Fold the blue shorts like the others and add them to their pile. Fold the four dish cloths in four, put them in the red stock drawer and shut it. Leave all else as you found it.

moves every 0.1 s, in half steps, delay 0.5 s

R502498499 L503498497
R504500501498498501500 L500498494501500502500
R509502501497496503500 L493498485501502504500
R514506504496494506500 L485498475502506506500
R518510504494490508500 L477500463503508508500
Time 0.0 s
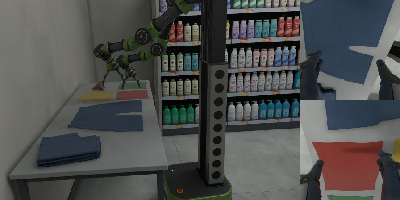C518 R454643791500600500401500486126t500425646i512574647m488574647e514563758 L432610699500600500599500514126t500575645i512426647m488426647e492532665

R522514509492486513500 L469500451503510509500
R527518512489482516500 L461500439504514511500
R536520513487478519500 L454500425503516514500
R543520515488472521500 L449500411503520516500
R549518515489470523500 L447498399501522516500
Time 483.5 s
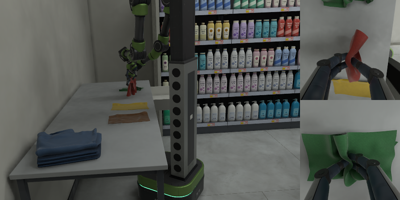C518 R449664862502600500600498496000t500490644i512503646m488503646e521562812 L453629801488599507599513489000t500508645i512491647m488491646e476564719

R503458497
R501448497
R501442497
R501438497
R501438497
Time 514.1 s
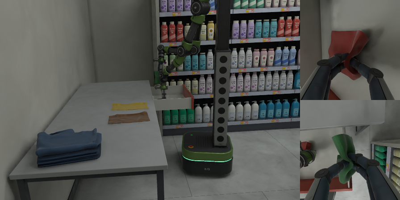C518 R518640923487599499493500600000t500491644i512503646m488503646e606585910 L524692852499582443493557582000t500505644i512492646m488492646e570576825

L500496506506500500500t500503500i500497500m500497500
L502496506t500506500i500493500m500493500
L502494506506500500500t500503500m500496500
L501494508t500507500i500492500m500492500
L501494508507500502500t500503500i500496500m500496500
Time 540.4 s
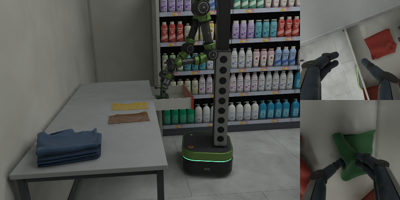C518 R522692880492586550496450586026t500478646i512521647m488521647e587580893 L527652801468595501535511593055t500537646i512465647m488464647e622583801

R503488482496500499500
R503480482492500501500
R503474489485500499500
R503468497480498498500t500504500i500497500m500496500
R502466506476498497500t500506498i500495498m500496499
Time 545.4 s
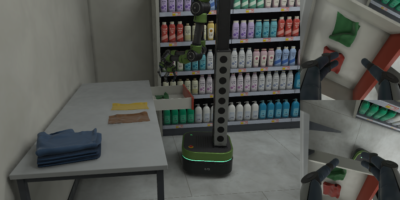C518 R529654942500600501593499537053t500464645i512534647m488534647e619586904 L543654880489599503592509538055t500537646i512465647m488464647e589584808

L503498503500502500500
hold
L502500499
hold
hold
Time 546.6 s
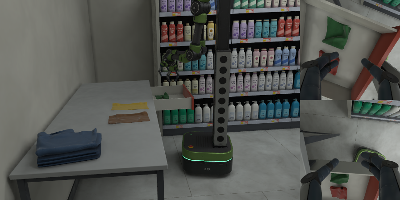C518 R531653948500600499597500524054t500464645i512535647m488535647e619586904 L548653886490599502594509532055t500537646i512465647m488464647e588584811

R501464497e500466500 L501464497e500466500
R501444497e500450500 L502446499e500450500
R503432497e500444500 L502434499e500444500
R503434497e500444500 L501436497e500444500
R502440499e500444500 L501440497e500444500
R502444499e498444501 L501444497e500444500
R500452500e498444501 L502452499e498444501
R501466497e498456501 L502468499e499456503
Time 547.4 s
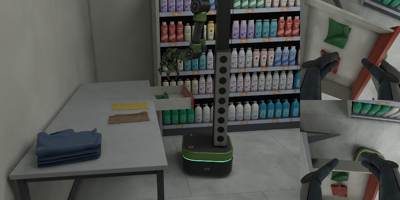C518 R531647947500600499597500524054t500464645i512535647m488535647e619579904 L548647886490599502594509532055t500537646i512465647m488464647e588578811

hold
R501494497 L501494497
hold
hold
hold
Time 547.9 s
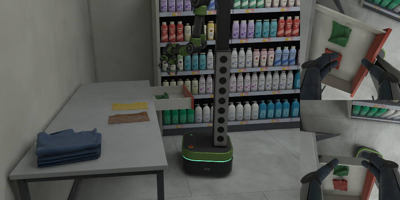C518 R531636948500600499597500524054t500464645i512535647m488535647e619568904 L548635886490599502594509532055t500537646i512465647m488464647e588566811

hold
B500501500
B501505499
B501510499
B502515498
B503520498
B503524497
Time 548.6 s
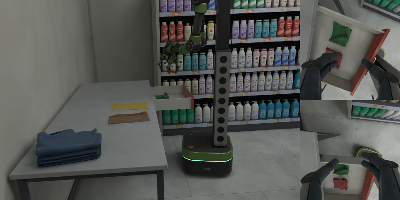C518 R531635947500600499597500524054t500464645i512535647m488535647e619567904 L548634886490599502594509532055t500537646i512465647m488464647e588565811

B503528497
B504532496
B505537496
B506541495
B506544495
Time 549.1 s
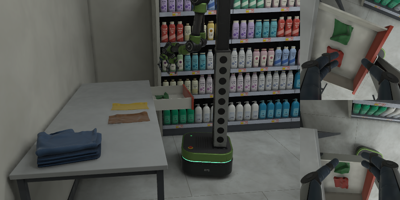C518 R530635941500600499597500523054t500464645i512535647m488535647e617567895 L546634879490599502595509531055t500537646i512465647m488464647e586565802

B507548494
B507552494
B508555493
B508558493
B508561493
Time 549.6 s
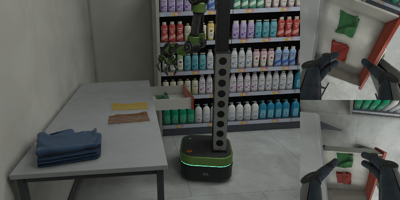C518 R526635924500600499598500522054t500464645i512535647m488535647e612567876 L541634862490599502595509530055t500537646i512465647m488464647e579565783

B508564493
B509566492
B510568492
R501498497 B510569492
B510571492
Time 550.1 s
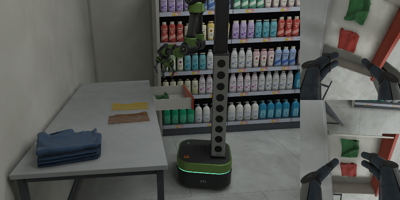C518 R518635898500600499598500519054t500464645i512535647m488535647e603567846 L533634835490599502596509528055t500537646i512465647m488464647e568565755

B510572491
B510573491
B510574491
B510575492
B510574492
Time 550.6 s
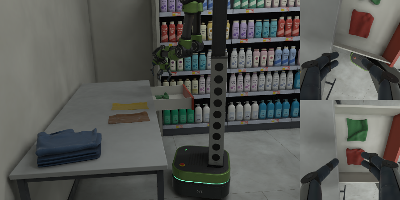C518 R509634865500600499599500516054t500464645i512535647m488535647e592567811 L521634803490599502597509525055t500537646i512465647m488464647e554565721

B511574491
B511573491
B510573491
B510571492
B510570492
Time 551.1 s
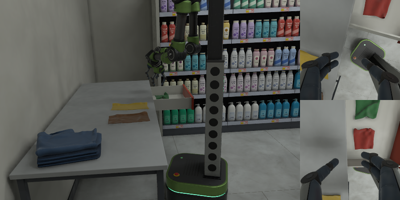C518 R497634830500600499599500513054t500464645i512535647m488535647e578567774 L507634767490599503597509521055t500537646i512465647m488464647e537565684

B509568492
B509567492
B509564492
B509562493
B508559493
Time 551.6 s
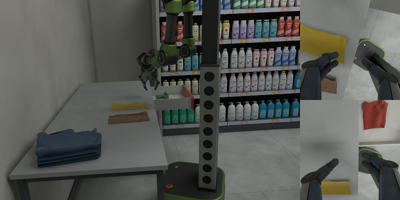C518 R484634796500600499600500510054t500464645i512535647m488535647e564567737 L492634733490599503598509518055t500537646i512465647m488464647e520565650

B507556493
B507552494
B507549495
B506546495
B506542495
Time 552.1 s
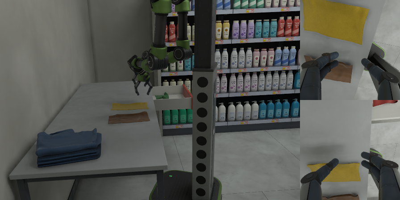C518 R472634766500600499600500507054t500464645i512535647m488535647e550567706 L478634703491599504598509515055t500537646i512465647m488464647e504565619

B505538495
B505533496
B504529496
B503525497
B502521498
